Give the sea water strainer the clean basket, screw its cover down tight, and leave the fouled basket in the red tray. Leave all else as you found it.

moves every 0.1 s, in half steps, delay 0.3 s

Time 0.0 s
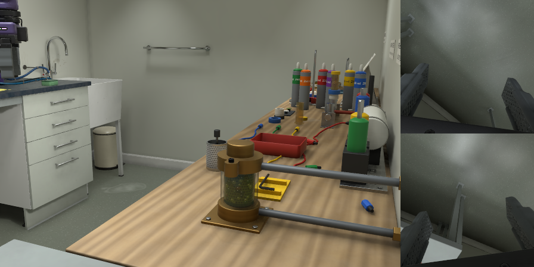C513 R356536401500600500473500596094e289457445 L377526509500600500473500596094e301494535

hold
B503500499
B509500498
B519500495
B529500492
B539500489
B548499487
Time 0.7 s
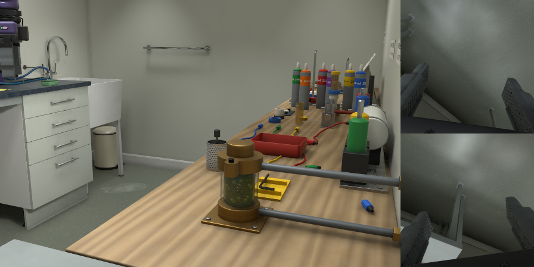C513 R357536401501600500473500596094e290457445 L379525509500600500473500596094e302494536

B555499485
B561499484
B566499484
B571499482
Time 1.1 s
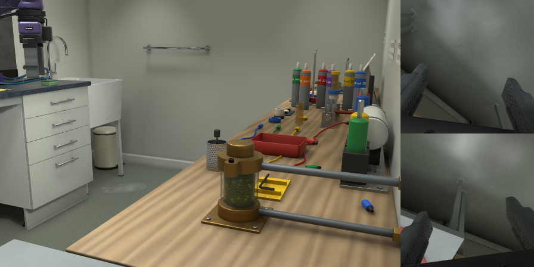C513 R371536401500600500476500597094e303457447 L396526508500600500476500597094e318494538

B573499482
B574499481
B573499480
B572499481
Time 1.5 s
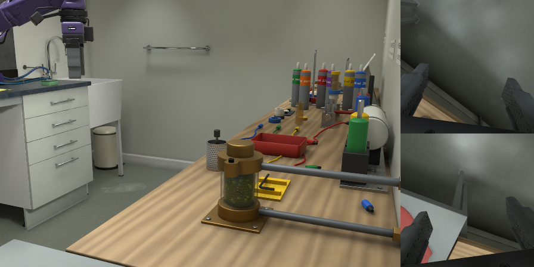C513 R394536401500600500481500598094e327457451 L424526508500600500481500598094e347494540

B569499482
B565499483
B558499484
B551499487
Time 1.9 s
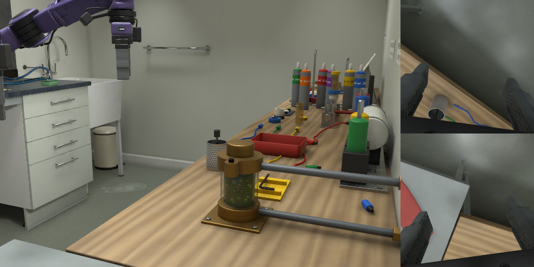C513 R419536400500600500486500599094e355457453 L455526505500600500486500599094e379494541

B543499489
L494496500 B535499492
B525500494
B515500498
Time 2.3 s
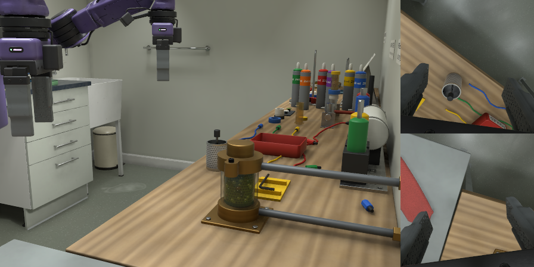C513 R438536398500600500491500600094e377457454 L478526501500600500491500600094e405494541

B507500498
B507500490
B514499477
R500500497 B524499462
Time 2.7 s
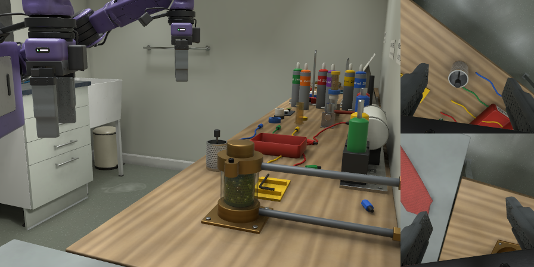C513 R446536397500600500492500600094e388457454 L488526500500600500492500600094e417494540

L509506495 B534498450
L509506495 B541498440
R500502497 B547497430
L499500496 B550496425
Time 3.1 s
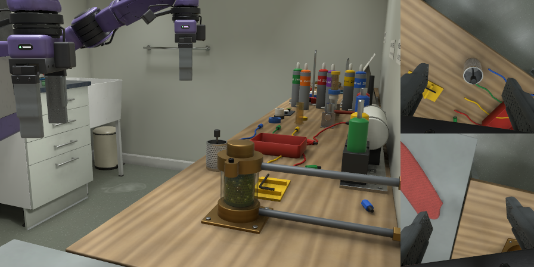C513 R444536390501600500500500600094e390457451 L493525489500600500500500600094e425494536

B553496421
B553496422
B551496425
L500500500 B547497429
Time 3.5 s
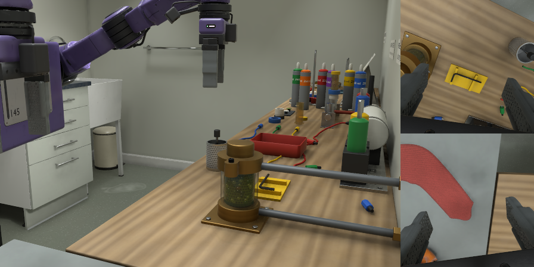C513 R440536371500600500520500598094e399457442 L508526457500600500520500598094e449495518

B541497439
B534498449
R497498503 B526498461
R500498503 L498496504 B517499476
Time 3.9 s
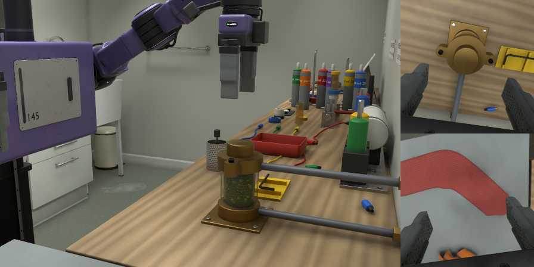C513 R433536352500600500540500592094e407457430 L518526422500600500540500592094e472495493

L500498506 B507499489
R502498506 L499496508
R500496506 L499496508
hold
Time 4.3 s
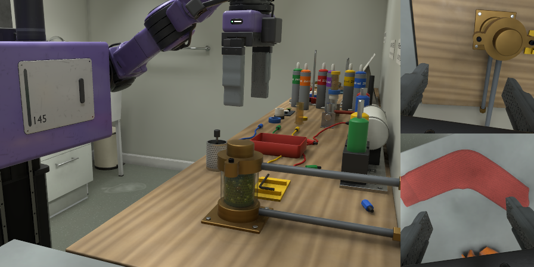C513 R427536343500600500549500587094e410457423 L519526405500600500549500587094e483495478

hold
hold
hold
hold
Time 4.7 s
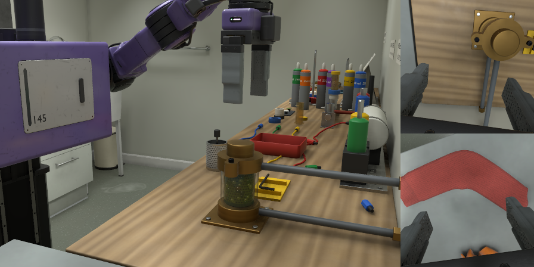C513 R427536344500600500549500587094e411457423 L519526406500600500549500587094e483494478

hold
hold
hold
L505504512500508500500 B500500500
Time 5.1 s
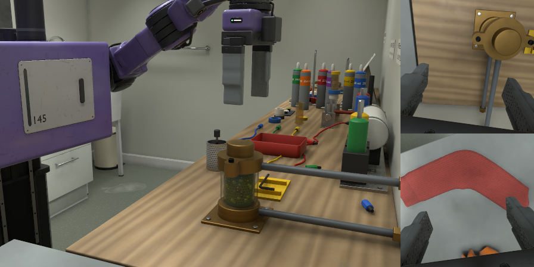C513 R427536344500600500549500587094e411457423 L519526405500600500549500587094e483494478

L509510529500516500476
L517520562500534500500
L525530592500550500500
L531542624500570500500e600494657
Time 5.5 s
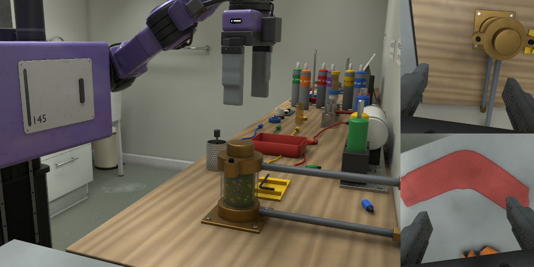C513 R427536344500600500549500587094e411457423 L519526406500600500550500586094e484494478

L537550646498582501500e597518673
L540556659500590500500e586538675
L543558665501594502500e569554673
L544558669501596502500e552564667
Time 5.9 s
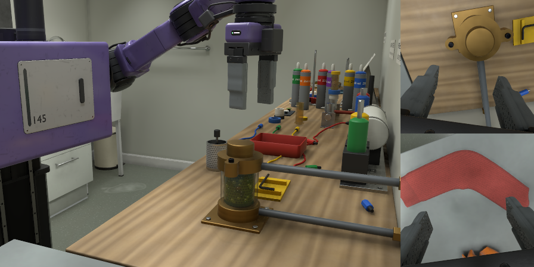C513 R427536344500600500549500587094e410457423 L523531419500600500571500571070e495490495

L544558669501596502500e536570660
L544560669501596502500e521576655
L543562662503592500500e506576644
L540566646503582500500
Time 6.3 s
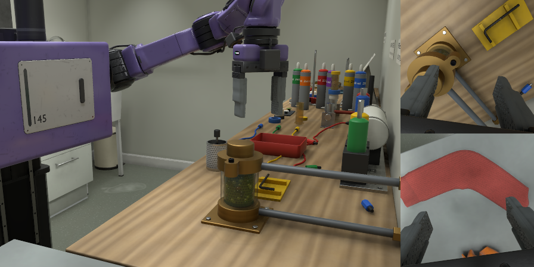C513 R427536344500600500549500587094e410457423 L529539443500600499595500530070e507497521

L533572623503570500500
L524576588503550500500
L513576555502532499500
L507564529
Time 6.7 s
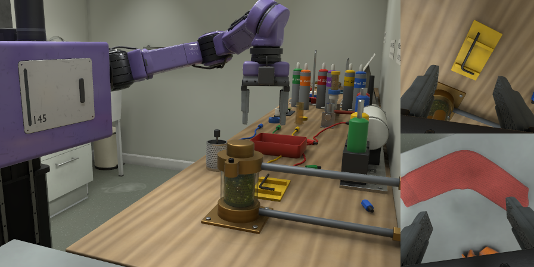C513 R427536344500600500549500587094e410457423 L535548467500600499599500484070e510508543

L503548513500508500500
L501530504
hold
hold
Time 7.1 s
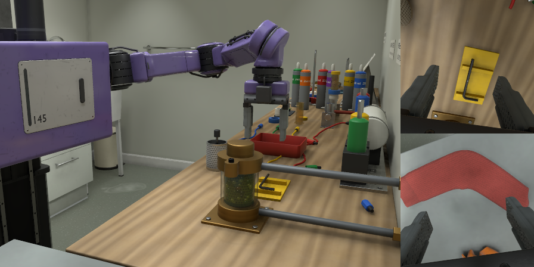C513 R427536344500600500549500587094e411457423 L538559476500600500594500466070e508516553

hold
hold
hold
R504500502501496502500
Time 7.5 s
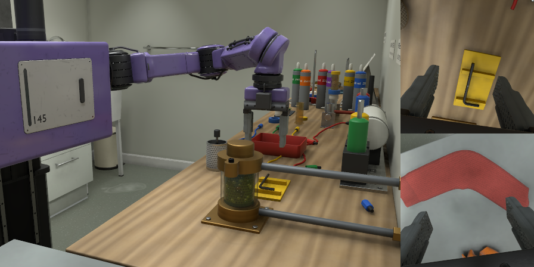C513 R427536344500600500549500587094e411457423 L538562476500600500594500465070e508517554

R515502505501486504500
R532506509504470510500
R554512516506452516500
R578516525508432522500
R601522537511414525500
R623526552515396529500e535520480
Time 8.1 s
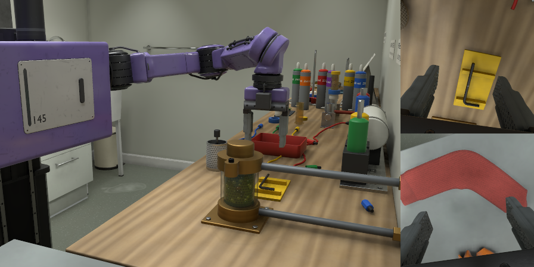C513 R429536344498600500544500590094e411457422 L538562476500600500594500466070e508517554

R641530568518380530500e538524477
R656532587522366531500e543528476
R667532606525356529500e547534478
R674528627528350526500e550538478
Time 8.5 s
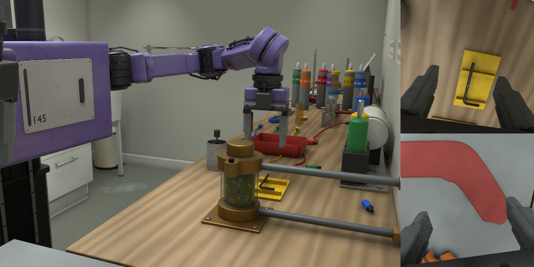C513 R442539349485599502506499600094e416460420 L538562476500600500594500466070e508517554

R677520645530346522500e550540478
R675508661532344515500e547542478
R667494670532348509500e545544479
R657478674534354502500e544544480
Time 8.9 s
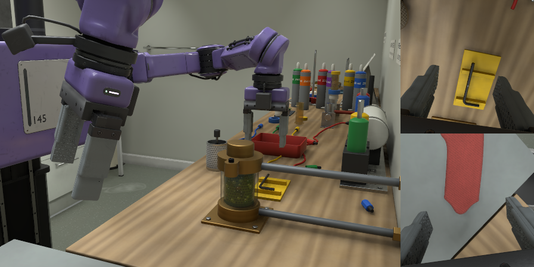C513 R466544363469595497440483578094e423465417 L538562476500600500594500466070e508517554

R642460668534362497500e540544481 Le502506499
R625442659535374491500e537542481
R608430639532386485500e531540484
R591422617531400481500e527536485
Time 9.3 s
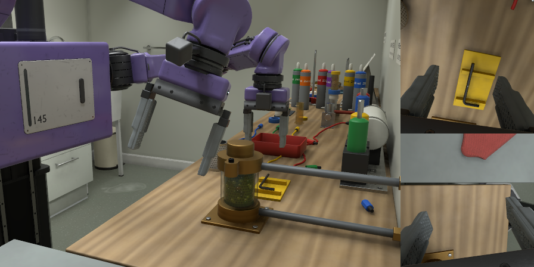C513 R492544387468594486405469509094e430471414 L538562476500600500594500466070e508517554

R576418593530414479500e524534485
R562420568527428479500e519530486
R549428547524440482500e518526487
R536440529520452483500e516520488
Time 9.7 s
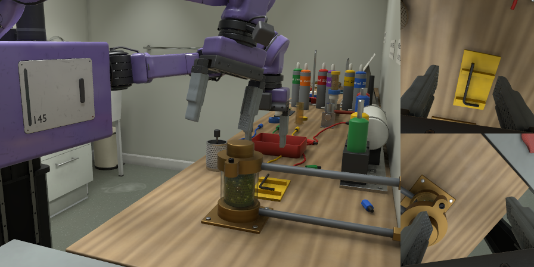C513 R510535410482597486419477446094e436478411 L538562476500600500594500466070e508518554

R527452516515464487500e511518491
R518464508512476489500
R511476504508486493500
R506488500505492496500
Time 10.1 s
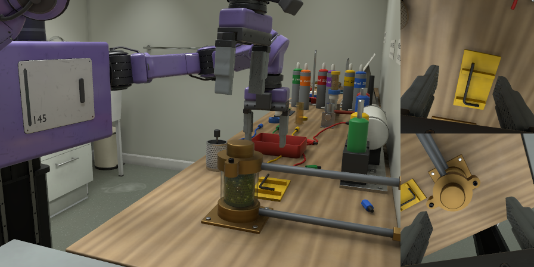C513 R518524419495600495442493419094e439482410 L538562476500600500594500466070e508518554

hold
hold
hold
hold
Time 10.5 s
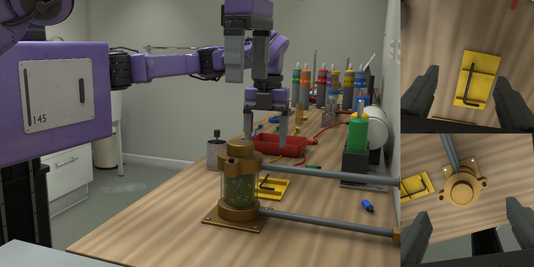C513 R520519420500600500450500413094e439483409 L538562476500600500594500466070e508518554

L502510499500500500460
L506526498
L510550494
L515570490502502499500
L513580491
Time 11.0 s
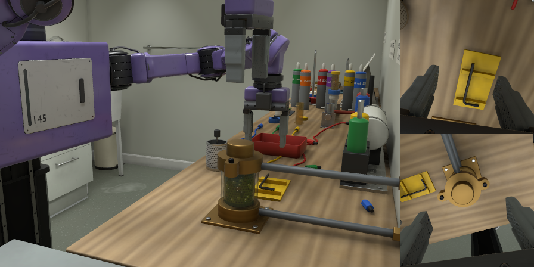C513 R520519420500600500451500413094e439483409 L538562476500600500594500466068e508518554

L512582492e502536493
L506570495e500536497
L503554497
L500534500
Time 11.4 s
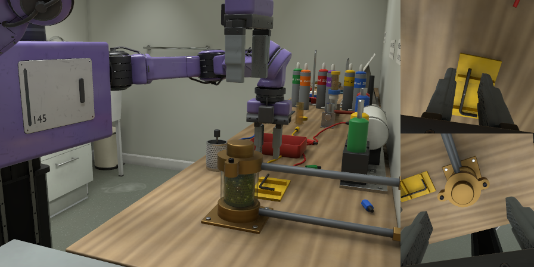C513 R521519420500600500451500413094e439483409 L540571475500600500594500465030e509521553

L500520500
hold
hold
hold
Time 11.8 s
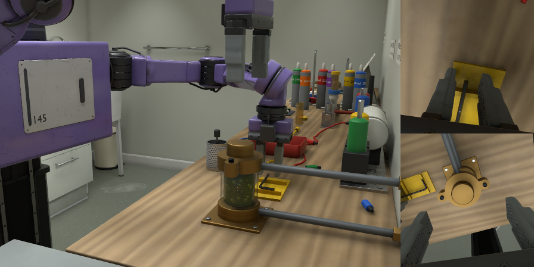C513 R521519420500600500451500413094e439483409 L540580474500600500594500465030e509526552

L499500498500500500470
hold
hold
L500500500
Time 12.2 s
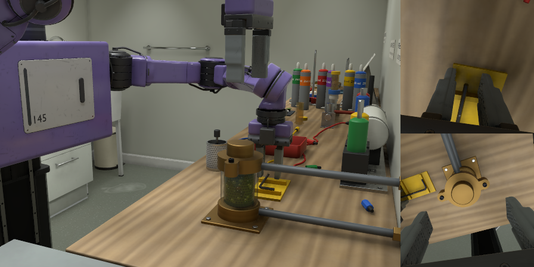C513 R520519420500600500451500413094e439483409 L541581474500600500594500465030e509526552

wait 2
R497500500 L500494500
R494500502500500500460 L500486500
R489500502500500500460 L496468498500498503500
R481500503500500500460 L489452494501494507500
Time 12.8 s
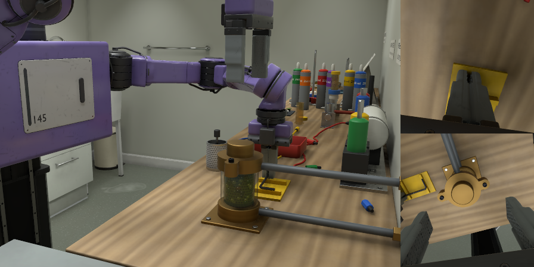C513 R520519420500600500451500413094e439483409 L540582474500600500594500465004e509526552

R474502501500500500476 L474434485504484517500
R470502502 L458420476508474530500
R467502502 L437410462511460549500
R466502503 L418402449511448562500e511448437
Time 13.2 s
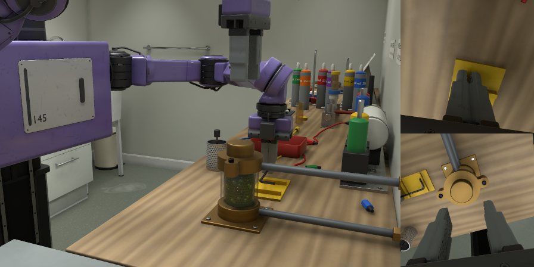C513 R519520420500600500451500413031e438482407 L540577474499600500594501466004e509524552

R466502503 L404398438508440573500
R466502503 L397396431502436578500
R466502503 L396398426496434581500
R466502506 L396404421489432581500
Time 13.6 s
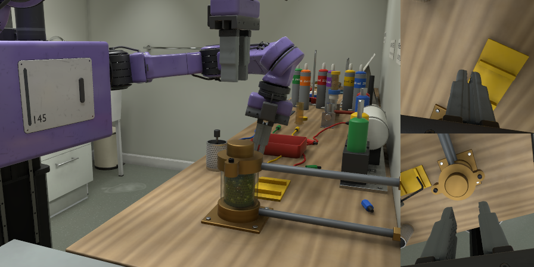C513 R514520421500600500451500413030e433477403 L531564468475597502596525486004e511517545

R466502506 L396414411479430582500e498518523
R464504502 L399430408473430579500e495540546
R464504502 L403442410468428576500e490552567
R467504505 L408450413461428571500e485558577
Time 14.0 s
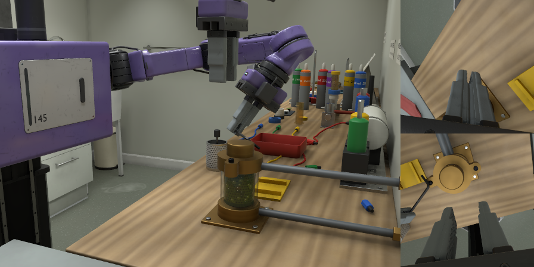C513 R509520422500600500451500413030e429474400 L515549458441579486578561516004e511512540

R470508505 L412456415454426566500e479562585
R473516502 L415460415449426560500e472566580
R480530501 L425462420450430552500e473566569
R487544501 L437468430452438542500
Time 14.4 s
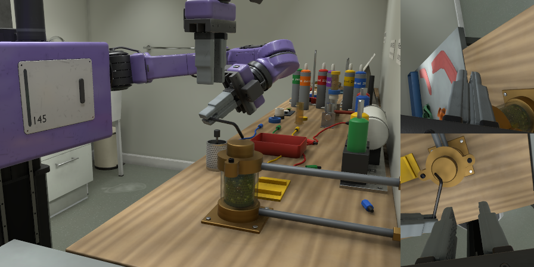C513 R504521422500600500451500413030e424471397 L500541444427548451540588525004e510517547

R493554501 L454476450461450531500
R496558501 L468484467470464521500
R497552500 L483492480484476512500
R499544498e507516486
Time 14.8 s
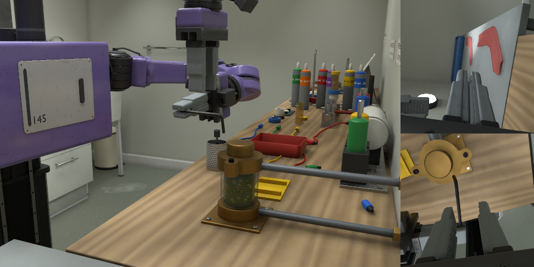C513 R501525422500600500451500413030e422470394 L489535432441513421508599510004e507527558

R499530498
R500518500
hold
hold
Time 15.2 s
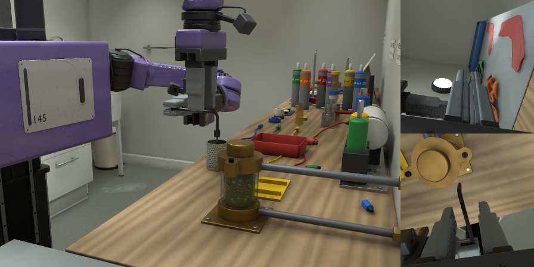C513 R501533422500600500451500413030e423472392 L486533429451501413500600501004e505532560

hold
hold
R500500500500500500470
hold
hold
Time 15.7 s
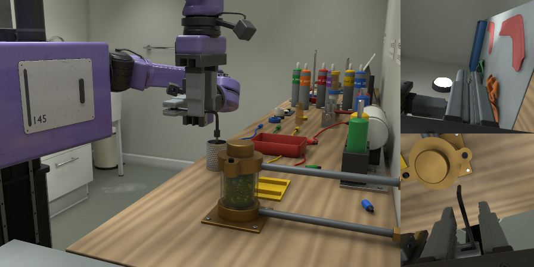C513 R501535422500600500451500413030e423473392 L486533429451501413500600501004e505533560

hold
L500500500500500500526
hold
hold
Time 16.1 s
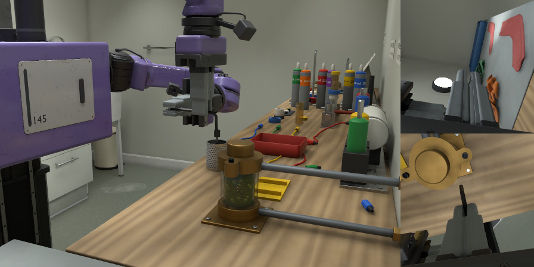C513 R501535422500600500451500413004e423473392 L486533429451501413500600501004e505533560

hold
R497500497 L501500504
R494500490 L504500510
R491500487500510500500 L511500522
R491500484500526500500 L520500538
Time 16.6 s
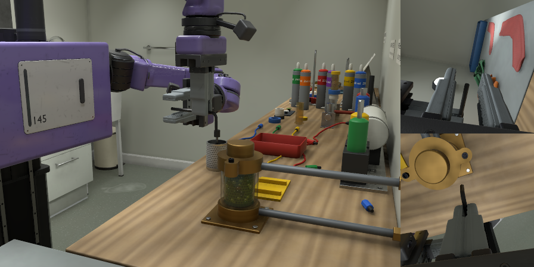C513 R501535422500600500451500413004e423473392 L486533429451501413500600501030e505533560

R500502497500556500500 L530500556503502497500
R517502517500592500500 L540500571508508493500
R536504535500624500500 L547500581518518487540
R551504546500646500500 L552502587530530479540
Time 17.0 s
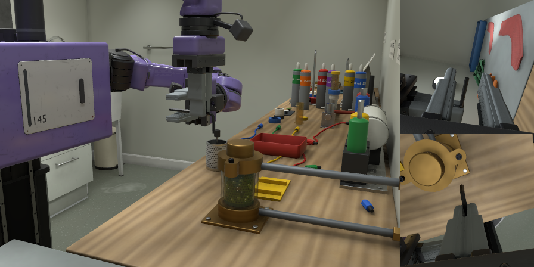C513 R500535420500600500445500416004e422472391 L487533432451501413500600501030e504532563

R559504547500658500500 L555504590543542468540
R564504543500664500500 L559506592553552454500
R564504534500664500500 L565508592558558444500
R563504527499664498500e550536570 L570506596558562436500e534444436
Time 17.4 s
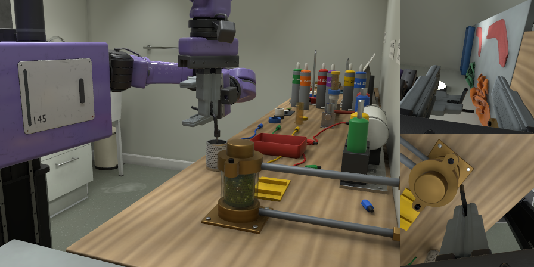C513 R505536425500600500407500463004e424470400 L494533444444512418507599509076e500528569

R560504520499664498500e550546542 L575506599556564430500e532442430
R554506514499666498500e548552522 L580504598551564424500
R546506507500666500500e545554509 L583502598544564419500
R540506503500666500500e540550503 L586498595537564417500
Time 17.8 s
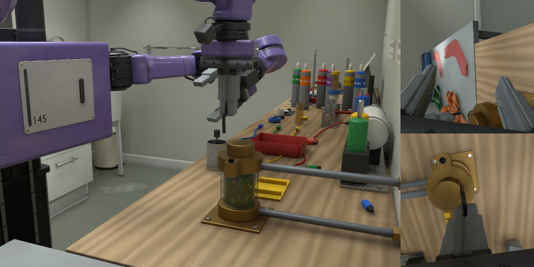C513 R514536430499600500411499546004e431472415 L503534458432548445539588529076e504520564

R533504501500666500500e533544501 L589496593530566416500
R524506500499666498500e526534499 L592492590523566414500
R517506501499666498500e517526501 L589492584517564416500
R508508501499666498500e509514498 L583490577511558421500e485492532
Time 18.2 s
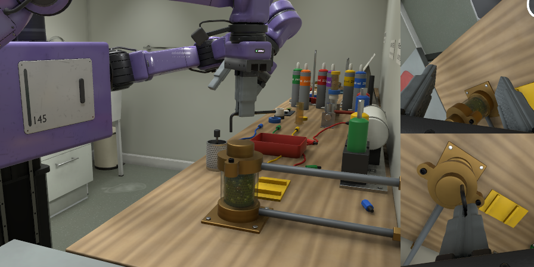C513 R522537432499600500476500597004e438480417 L515535473446582480578558525076e507512556

R498512501500660500500 L569490561506548434500e483498536
R489516499500654500500e492484497 L554490546502538451500
R485518498500634500500e485478492 L533494529501526467500
R483518496500606500500e486480491 L519496515
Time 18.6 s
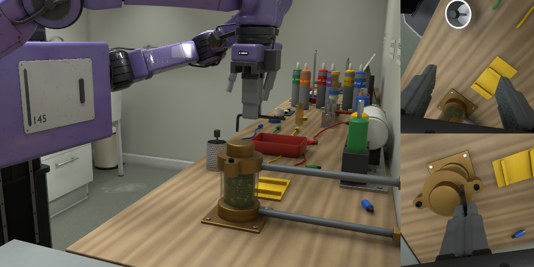C513 R524538432500600500558500582004e441485417 L528534485481598499598519500076e505508557

R488516495500572500500
hold
hold
hold
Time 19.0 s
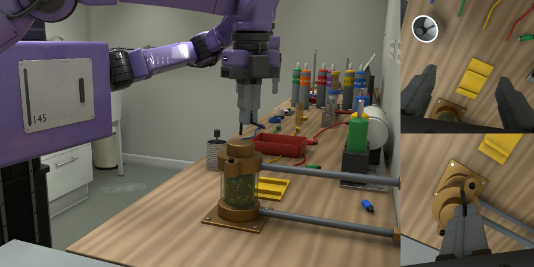C513 R522541431500600500596500527004e440483416 L534533490499600500599501486076e503508561

hold
hold
R502502499500500497500
R506506498502502496500
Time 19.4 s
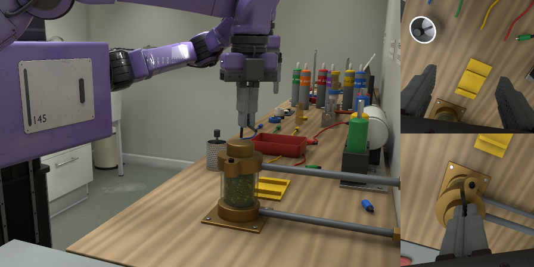C513 R522542431500600500599500516004e439482416 L534533490500600500599500486076e503509562

R513510497500502494500
R517516496501502492500
R516516494499502493500
R512516495500502494500
R505514496
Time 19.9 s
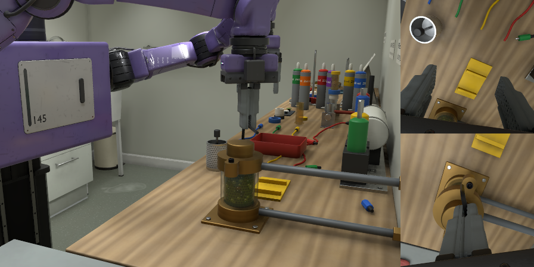C513 R523543431502600500599498515004e439481416 L534533490500600500599500486076e503509562

R502512499
R500512497
R500510500
hold
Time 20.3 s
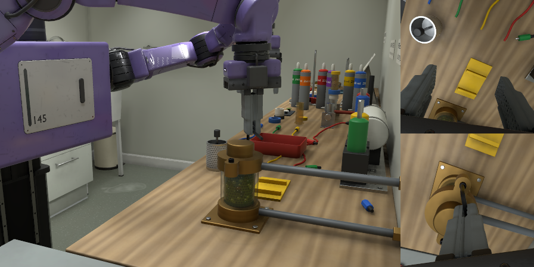C513 R524545430504600500599496514004e440482416 L534533490500600500599500486076e503509562

hold
hold
R507502502500466500500
R515500505500430500500
R523500512500388500500
